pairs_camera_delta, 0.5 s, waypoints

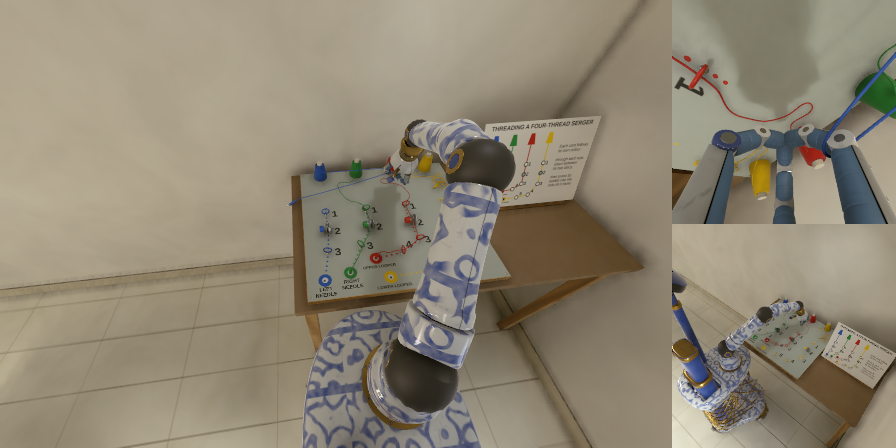R 230 -181 914, 0 28 96, -39 -88 25, 0, tips 0 -6 135, 7 4 136, -5 4 136. Base. Head -6 51. Camera 1455, 0 -62 -78

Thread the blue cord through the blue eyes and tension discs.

position x=+20 y=-2 z=+4 rotation rx=-0.2 ry=-1.4 rz=+1.0 thumb thumb_x=+0 thumb_y=+6 thumb_z=-4 index index_x=-7 index_y=-5 index_z=-5 middle middle_x=+8 middle_y=-6 middle_z=-6 | base forward=+0 left=+0 turn_left=+0.0 | head pan=+0.1 tilt=+0.0
